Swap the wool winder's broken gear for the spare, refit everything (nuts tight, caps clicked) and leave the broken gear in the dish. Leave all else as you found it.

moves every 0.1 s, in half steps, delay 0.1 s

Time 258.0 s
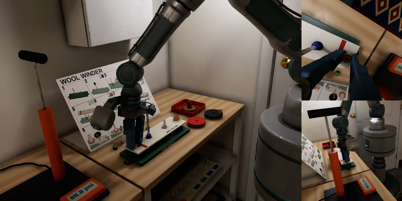C522 R476618433493599490438488422024e548487436

R498498514500618502500
R500498514500618502500
R504498515500618502500
R507498513500618502500
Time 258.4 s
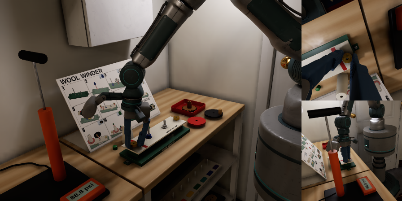C522 R475618436489599499401489494024e549486435

R509498511500620500500
R511498511500620500500
R511498507500602500500
R509498505500576500500
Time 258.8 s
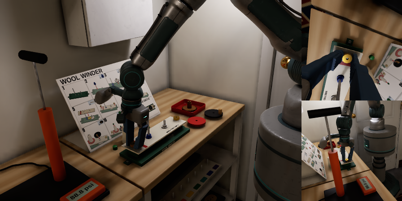C522 R475618438491599508431488571024e548486433

R508498503500542500500
R504498500500516500500
hold
hold
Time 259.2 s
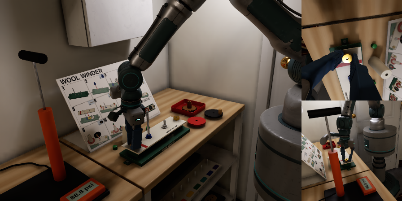C522 R476618439495599511460488591024e548487432

R504498500500500500510
hold
hold
R502498498
R502498498500498500500
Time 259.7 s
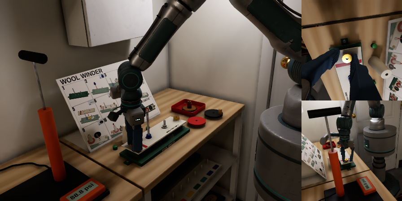C522 R477619439495599511460488591034e548487432

R498498498500478500500
R494498499500452500500
R493496495500418500500
R493496493500392500500
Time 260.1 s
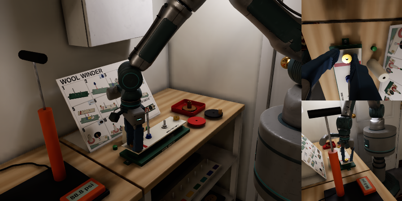C522 R476619439494599510446488584034e548487433

R493496487500382502500
R496496485500380502500
R498496484500382502500
R502496484500382500500
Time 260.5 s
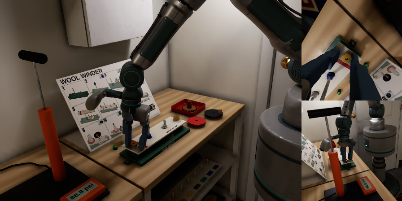C522 R474619437489599502403488520034e548486434

R508498485500382500500
R510498485500382500500
R514498488498380500500
R515496490498378500500
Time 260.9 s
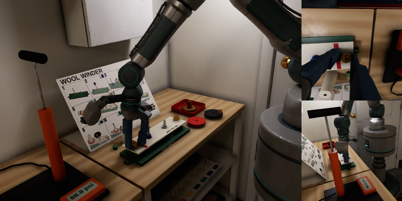C522 R475619433491599494420489441034e548486435

R519496494498376500500
R519496496500376500500
R518498500500376500500
R520498504500376500500
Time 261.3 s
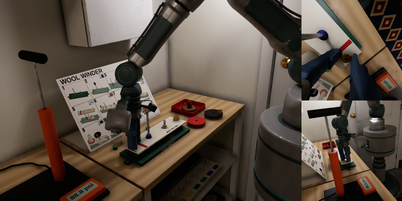C522 R478618432499599488495488401034e547488436

R519498508500376498500
R517498510502376498500
R513498512502376498500
R510498515502376500500
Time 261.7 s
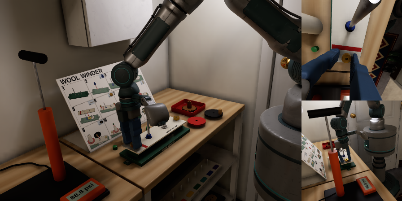C522 R481619433509599491574488433034e545489436

R506496517500376500500
R504496517502376500500
R498496516502376500500
R496498516502376500500
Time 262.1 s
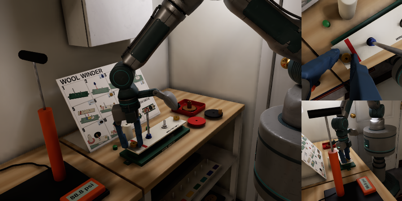C522 R482619436512599501598488515034e545490434

R492498515502378500500
R489496511502378500500
R489496507502392502500
R491496505502416502500
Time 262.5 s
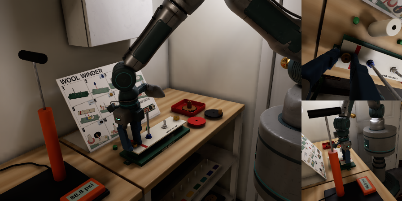C522 R480619439507599510551488585034e546489433

R496498502502448502500
R498496496502478500475
R501498494
hold
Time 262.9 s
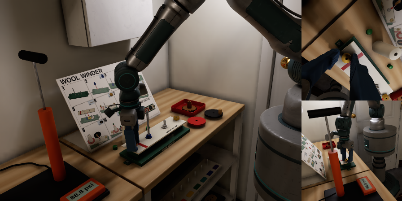C522 R478619439502599512511488599031e546488432

hold
hold
R504498500498516502500
R506498499498540502500
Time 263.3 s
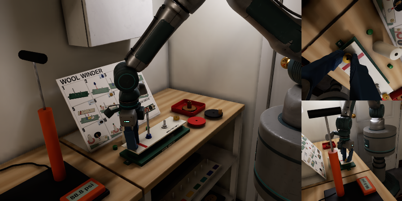C522 R478619439502599513511487599023e546488432

R510498497498572502500
R513498495500600500500
R513498492498618500500
R511498489498622500500
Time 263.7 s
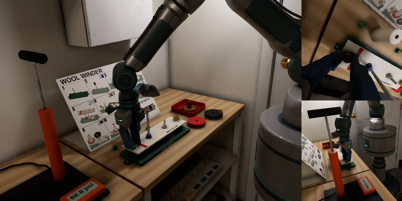C522 R480619438506599510554488583023e546489432

R509498489498624500500
R508498487498624500500
R504498486498624500500
R500498486498624500500
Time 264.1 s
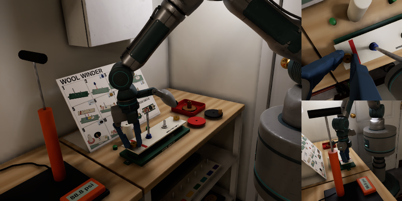C522 R481619436512599502599488511023e545490434

R497498488498624502500
R495498489498624502500
R493498491498622502500
R491498493498622502500
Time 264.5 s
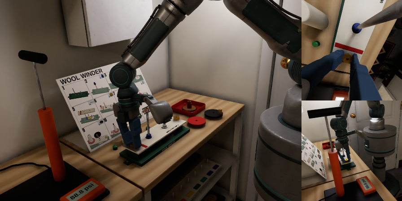C522 R480619434509599492570488430023e545490436

R488498497498624502500
R488498499498624502500
R490498503498624502500
R489498505498624502500
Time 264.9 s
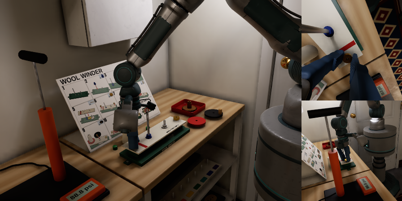C522 R478619433499599488491488401023e547488437

R491498507498622502500
R493498509500620502500
R495498511500618502500
R499498512500618502500
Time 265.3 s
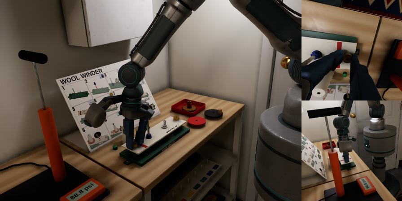C522 R475619434491599493418489444023e548486436

R501498512500618502500
R503498512500618502500
R507498513500618502500
R509498511500618502500
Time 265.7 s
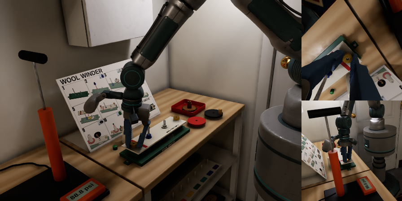C522 R475619436489599503403489523023e549486434

R511498509500612502500
R509498507500592500500
R507498505500566500500
R506498503500534500500
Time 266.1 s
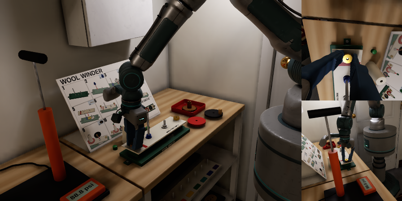C522 R476619438494599510447488584023e548487432

hold
hold
R502498500500500500511
hold
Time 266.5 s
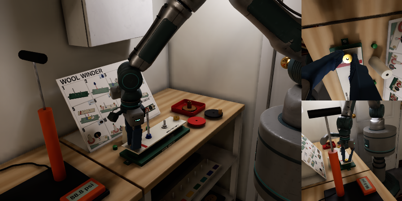C522 R477619439495599511460488591023e547487432

hold
hold
hold
R500496500500482500500
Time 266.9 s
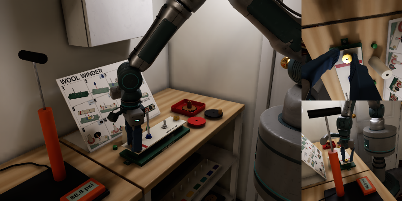C522 R476619439495599511460488591034e547487432

R496496502500458500500
R492496499500424500500
R493496493500396500500
R493496487500382502500
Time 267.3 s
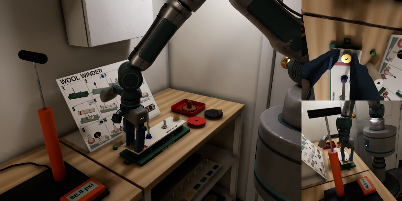C522 R475619439492599508429489570034e548487433

R496496485500380502500
R498498484500382502500
R502498484500382500500
R506498485500382500500
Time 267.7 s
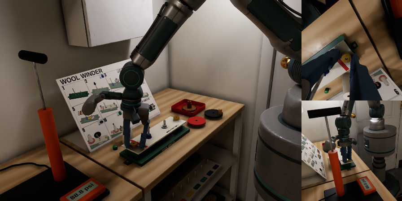C522 R474619435488599500401488493034e548486434

R510496487498382500500
R514496488498380500500
R515496490498378500500
R517498492500376500500
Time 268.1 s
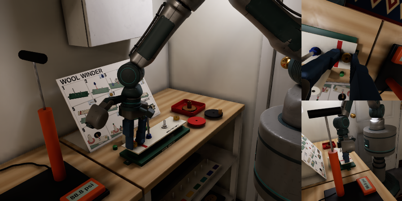C522 R475619433493599491440488421034e548487436

R519498496500376500500
R520498498500376500500
R520498502500376498500
R519498506500376498500
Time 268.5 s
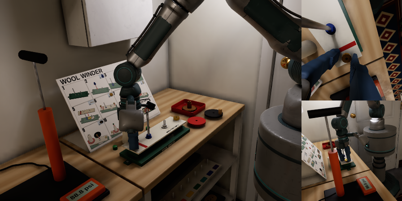C522 R479619432502599488523488403034e547488436

R515498510500376498500
R515496512500376500500
R510496513502376500500
R506496517502376500500
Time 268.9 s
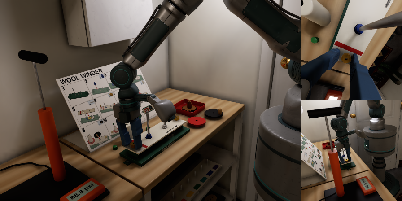C522 R482619434511599494590488457034e545490436

R502498518502376500500
R500498518502378500500
R498498516502378500500
R494496513502376500500
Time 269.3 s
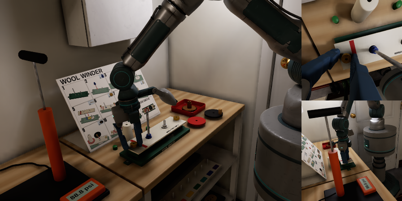C522 R481619438511599504590488542034e545490434

R491496511502376500500
R489496507502388500500
R491498505502412502500
R494498501502442502500
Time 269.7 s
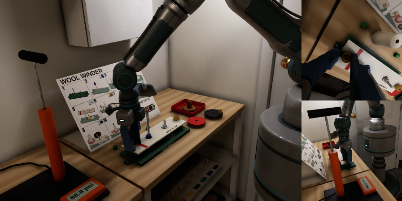C522 R479619440505599511529488595034e546489433

R498496498502472502500
R501496494
hold
hold
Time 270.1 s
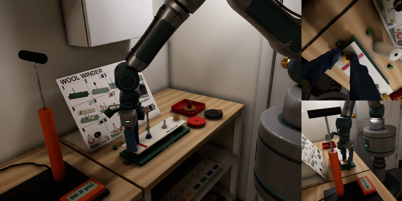C522 R478619439501599512511488599034e546488432

R502498498498502500475
hold
R502498498500500500500
hold
R504496498500510500500
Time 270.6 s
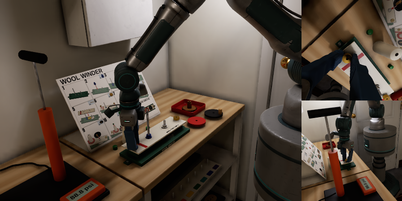C522 R478619439501599512511488599024e546488432

R506496499500532500500
R508496497500562500500
R513498495498590500500
R513498492498608500500
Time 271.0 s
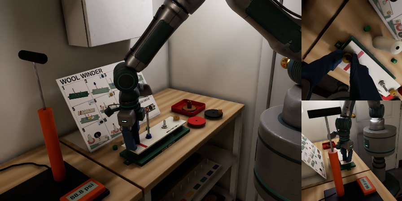C522 R479619439504599512532488594024e546489432

R511498489498616500500
R509498489500616500500
R508498487498614500500
R504498486498614500500
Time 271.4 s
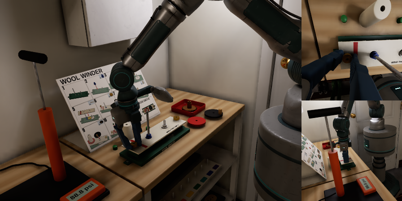C522 R481619437511599506590488543024e545490433

R502498486498616500500
R497498488498616500500
R495498487498616502500
R493498489498616502500
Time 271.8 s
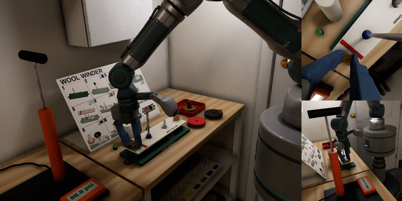C522 R481619435512599496592488463024e544491435

R491498491498616502500
R491498495500614502500
R488496497500614500500
R490496499498604500500
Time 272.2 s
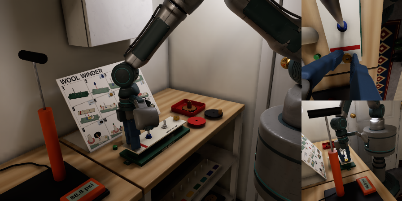C522 R479619433505599489535488407024e546489437

R492496501498584502500
R494496503500566502500
R496496503500560502500
R498498504500560502500
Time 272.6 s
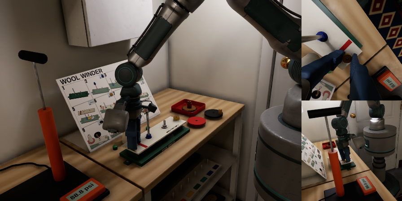C522 R477619433497599488473488404024e547488437

R498498504500560502500
R498498504500560500500
R498498504500560500500
R498498504500554500500
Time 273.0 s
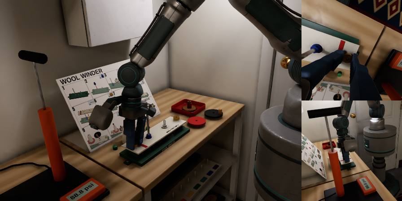C522 R476619433492599490436488424023e548487436

R500498504500540500500
R502498500500496500500
hold
hold
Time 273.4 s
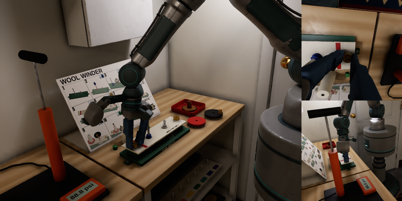C522 R475619434491599493420488441023e548486436

hold
hold
R502498500500512502500
R502498502500528502500
R502498502500538502500
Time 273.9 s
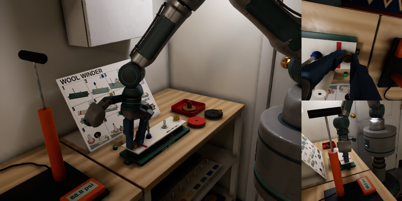C522 R475619434491599492422488439023e548486436

R502498502500536500500
R502498500500524500500
hold
hold
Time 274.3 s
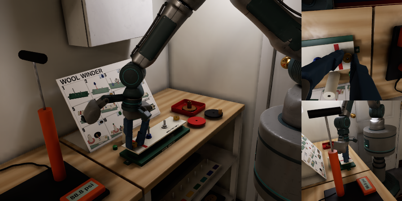C522 R475619434489599495411488456023e549486435

hold
R502498500498504502511
hold
hold
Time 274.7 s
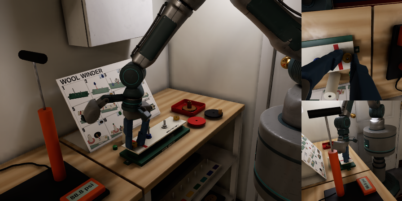C522 R475619434489599495410487458033e549486435

hold
R504496500
R502494498
R500490498
R498486498
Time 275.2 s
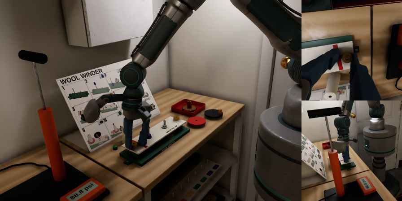C522 R475619434489599494410487458034e549486436

R498478500
R500470500
R514458504502498500540
R535448512500496500540
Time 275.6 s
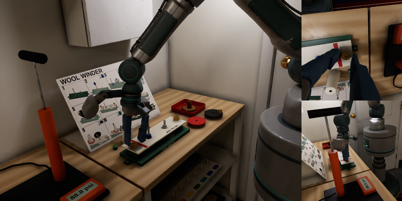C522 R474614434489599494410487458034e550484435

R562448524500492502540
R580458536498490502540
R589472545498488502527
R589482551498486502500
